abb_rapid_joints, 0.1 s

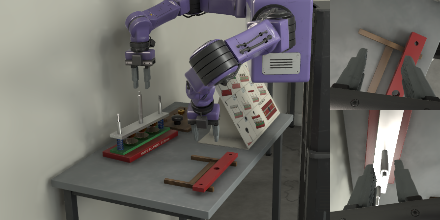R joints 93 37 81 101 61 99 133, 491 -110 225, 0 0 -100, -99 16 0, 30. L joints 86 59 55 139 52 50 -29, 264 91 108, -7 -43 -90, -99 16 0, 54. Torso joints 829. Base. Camera 234 1738 723, 9 -95 -30, -100 -8 -4
T_ROB_R: MoveAbsJ [93.4,37.0,81.1,101.3,60.7,99.3,132.5], vmax, fine, tool0;
T_ROB_R: g_MoveTo 30.4;
T_ROB_L: MoveAbsJ [86.0,59.2,55.3,139.3,52.4,49.9,-29.4], vmax, fine, tool0;
T_ROB_L: g_MoveTo 53.8;
Set_torso [828.9];
Set_base [0.0,0.0,0.0];

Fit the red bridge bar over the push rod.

T_ROB_R: MoveAbsJ [95.3,45.1,77.9,107.7,61.6,96.9,114.0], vmax, fine, tool0;
T_ROB_L: MoveAbsJ [89.1,69.9,46.3,139.7,58.7,47.7,-51.8], vmax, fine, tool0;
